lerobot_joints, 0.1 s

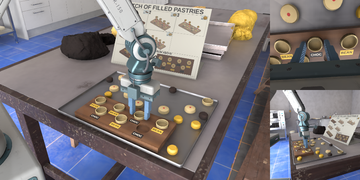R joints -1 33 -13 118 14 30 -39, 496 -74 37, 0 0 -100, 30 -95 0, 43. Torso joints 457. Base. Camera 107 -513 477, 55 65 -52, 76 -65 0
{"j1.pos": -0.8, "j2.pos": 33.4, "j3.pos": -12.6, "j4.pos": 117.8, "j5.pos": 13.6, "j6.pos": 30.3, "j7.pos": -39.2, "grip.pos": 39, "t1.pos": 456.7, "forward.pos": 0.0, "left.pos": 0.0, "turn_left.pos": 0.0}

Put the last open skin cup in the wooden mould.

{"j1.pos": -1.1, "j2.pos": 32.4, "j3.pos": -12.9, "j4.pos": 117.8, "j5.pos": 13.2, "j6.pos": 31.3, "j7.pos": -38.8, "grip.pos": 39, "t1.pos": 456.8, "forward.pos": 0.0, "left.pos": 0.0, "turn_left.pos": 0.0}
